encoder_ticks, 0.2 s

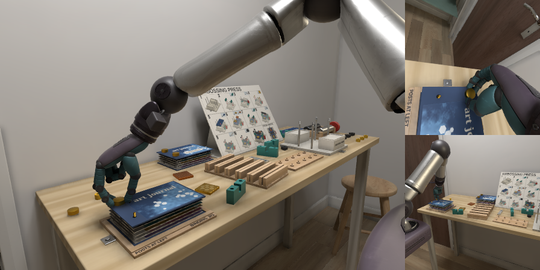R joints 22 45 52 95 -20 25 -28, 565 217 63, 0 0 -100, 56 83 0, 16, tips 14 33 123, 24 64 125, 5 63 125, -10 40 62, -21 40 56. Torso joints 585. Base. Camera 83 433 298, 71 -67 -21, -69 -72 -3
2295,2562,2634,3132,1815,2327,1726,16,14,33,123,24,64,125,5,63,125,-10,40,62,-21,40,56,585,0,0,2048

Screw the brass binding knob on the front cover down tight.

2231,2502,2546,3163,1823,2264,1842,1,19,58,113,22,53,121,5,50,119,-10,40,59,-21,40,54,585,0,0,2048
